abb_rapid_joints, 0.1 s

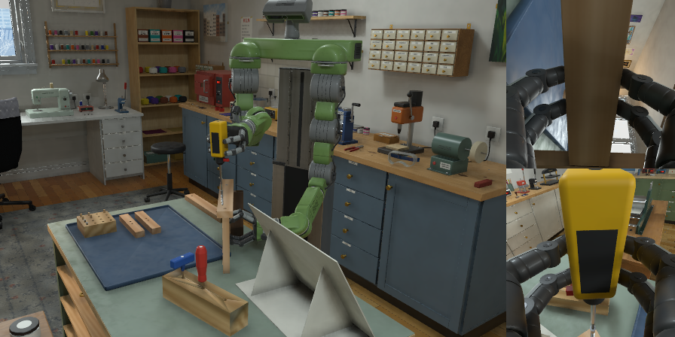R joints -43 -9 72 55 116 61 -63, 637 126 421, 98 12 -18, 12 -99 -3, 34, tips 20 -22 143, 18 28 146, -18 28 145, -18 -22 144. L joints 12 0 -11 85 -103 73 -128, 526 69 97, 65 -76 -2, 2 -1 100, 42, tips 17 31 144, 18 -27 144, -18 -28 144, -18 31 145. Torso joints 798. Base. Camera 1688 1002 747, -78 -56 -28, -58 81 2
T_ROB_R: MoveAbsJ [-43.2,-9.1,72.1,55.2,116.3,60.6,-63.2], vmax, fine, tool0;
T_ROB_R: g_MoveTo 34.2;
T_ROB_R: Set_thumb [19.8,-22.0,143.3];
T_ROB_R: Set_index [18.4,28.2,145.7];
T_ROB_R: Set_middle [-18.4,27.8,144.9];
T_ROB_R: Set_ring [-18.4,-22.5,143.5];
T_ROB_L: MoveAbsJ [12.2,0.2,-11.4,84.9,-103.0,73.2,-127.7], vmax, fine, tool0;
T_ROB_L: g_MoveTo 42.3;
T_ROB_L: Set_thumb [17.3,30.8,144.4];
T_ROB_L: Set_index [18.4,-27.5,144.0];
T_ROB_L: Set_middle [-18.4,-27.9,143.6];
T_ROB_L: Set_ring [-18.4,30.6,144.7];
Set_torso [797.9];
Set_base [0.0,0.0,0.0];

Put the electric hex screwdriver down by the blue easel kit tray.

T_ROB_R: MoveAbsJ [-43.6,-9.5,72.4,55.4,117.6,59.8,-64.0], vmax, fine, tool0;
T_ROB_R: g_MoveTo 19.5;
T_ROB_R: Set_thumb [19.2,21.5,113.6];
T_ROB_R: Set_index [18.4,-35.0,100.2];
T_ROB_R: Set_middle [-19.4,-33.5,98.8];
T_ROB_R: Set_ring [-18.4,34.0,94.8];
T_ROB_L: MoveAbsJ [12.0,0.2,-11.4,85.0,-103.0,72.8,-127.5], vmax, fine, tool0;
T_ROB_L: g_MoveTo 27.6;
T_ROB_L: Set_thumb [17.7,-18.0,116.5];
T_ROB_L: Set_index [21.4,30.8,100.0];
T_ROB_L: Set_middle [-15.4,31.1,104.6];
T_ROB_L: Set_ring [-15.4,-31.3,99.7];
